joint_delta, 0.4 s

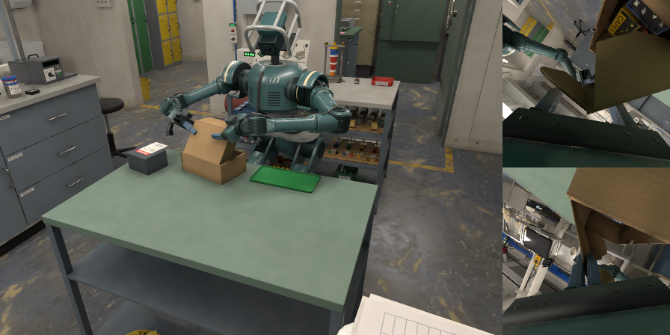R joints 59 45 -53 100 -63 47 -87, 511 -49 154, 19 94 -29, -79 -3 -61, 6. L joints 86 48 -84 89 -24 61 -51, 483 69 187, -14 -95 -29, 91 -1 -41, 76. Torso joints 251. Base. Camera 1468 1010 706, -69 -56 -45, -62 78 -3

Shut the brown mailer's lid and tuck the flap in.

R499500501501500496500494 L468525528552439436375484 B500500500
